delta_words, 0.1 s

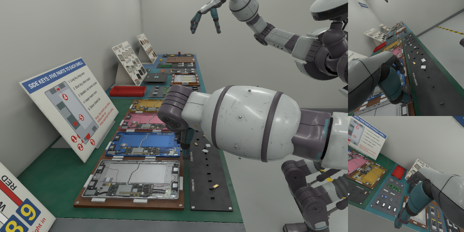R 181 84 1377, 0 100 0, -100 0 10, 119, tips 21 -14 152, 30 130 154, 6 130 155. L 33 409 645, 5 99 11, 7 11 -99, 24, tips 24 -27 133, 25 -89 136, 9 -54 92. Base. Camera 444, 0 41 91, 100 1 0

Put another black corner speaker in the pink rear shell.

R right 0 L right 19 up 1 away 53 tipnear 1 open 1t500500501i500500500m500500499 B500500500
